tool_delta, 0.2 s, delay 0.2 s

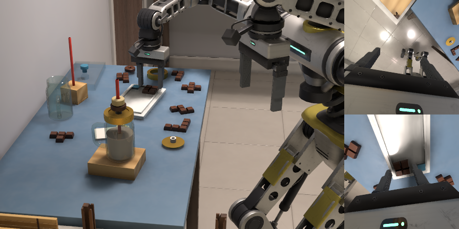R -69 717 1630, 0 100 0, -95 0 33, 55. L 173 466 1011, 0 100 0, -38 0 92, 110. Base. Camera 762, 0 45 89, 100 0 0

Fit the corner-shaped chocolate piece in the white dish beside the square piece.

R555445474500500555500 L500500500 B500500500
